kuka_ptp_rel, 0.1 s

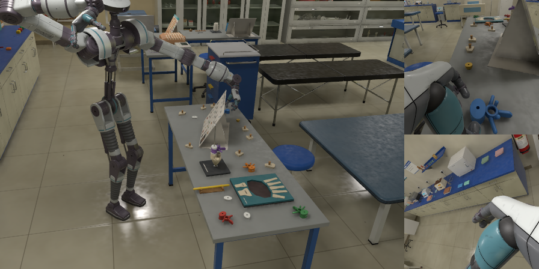R joints 39 126 -2 128 -103 94 7, 427 -595 817, 85 -39 -35, -51 -74 -43, 119, tips 21 -14 152, 30 130 154, 6 130 155. L joints 47 58 -53 34 -49 73 112, 566 669 29, -23 -41 -88, -87 48 0, 33, tips 23 -21 137, 24 -94 139, 9 -54 93. Torso joints 562. Base. Camera 1721 -1803 1210, -44 77 -46, 86 51 3

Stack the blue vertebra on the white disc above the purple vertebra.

R: PTP_REL {A1 0.06, A2 0.01, A3 -0.01, A4 0.03, A5 0.01, A6 0.01, A7 0.00}
L: PTP_REL {A1 -0.78, A2 0.10, A3 0.19, A4 0.91, A5 0.33, A6 -0.81, A7 -0.06}
L: GRIP(32.8)
